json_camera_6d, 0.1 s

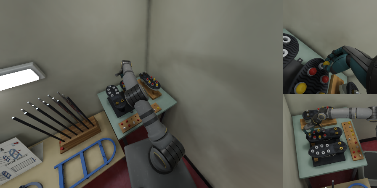R -162 -139 841, 0 66 75, -43 -68 59, 10, tips 13 28 104, 20 52 105, 6 50 106. Base. Camera 1490, 0 -66 -75
{"arm": {"position": [-0.162, -0.139, 0.841], "rotation": [-0.901, 0.324, -0.290, -0.435, -0.676, 0.595], "gripper": 0.010, "thumb": [0.013, 0.028, 0.104], "index": [0.020, 0.052, 0.105], "middle": [0.006, 0.050, 0.106]}, "base": [0.000, 0.000, 0.000]}

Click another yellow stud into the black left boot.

{"arm": {"position": [-0.162, -0.139, 0.841], "rotation": [-0.900, 0.324, -0.290, -0.435, -0.676, 0.595], "gripper": 0.000, "thumb": [0.013, 0.039, 0.101], "index": [0.019, 0.047, 0.103], "middle": [0.005, 0.044, 0.103]}, "base": [0.000, 0.000, 0.000]}
